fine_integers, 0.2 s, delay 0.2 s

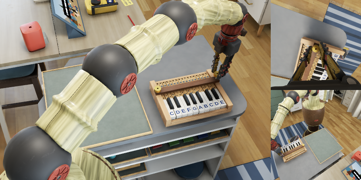R 658 -523 823, 0 1 -100, -79 -61 -1, 26. Base. Camera -278 -196 1754, 66 1 -75, 2 -100 1
65809,-52292,82273,-28115,13818,100,2617,0,0,0

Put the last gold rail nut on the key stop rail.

65551,-52381,81503,-28115,13819,100,18,4,1,0
